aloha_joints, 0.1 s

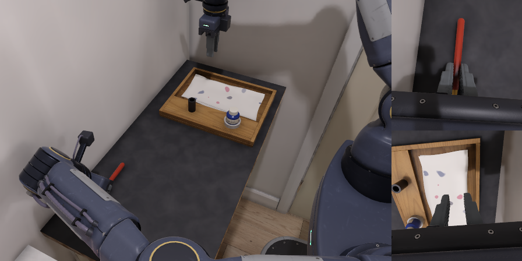R joints 11 37 -2 68 -19 71 -3, 558 -367 151, 0 0 -100, -6 -100 0, 22. L joints 18 79 54 42 -47 75 -77, 668 109 19, -1 -47 -88, -100 2 0, 11. Torso joints 462. Base. Camera 313 424 667, 24 -65 -73, -93 -36 1
[0.308, 1.377, 0.944, 0.727, -0.823, 1.300, -1.347, 0.10, 0.189, 0.644, -0.038, 1.183, -0.337, 1.246, -0.058, 0.20, 0.462, 0.000, 0.000, 0.000]

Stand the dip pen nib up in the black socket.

[0.337, 1.288, 0.931, 0.889, -0.847, 1.253, -1.309, 0.06, 0.189, 0.642, -0.038, 1.185, -0.337, 1.246, -0.058, 0.20, 0.462, 0.000, 0.000, 0.000]
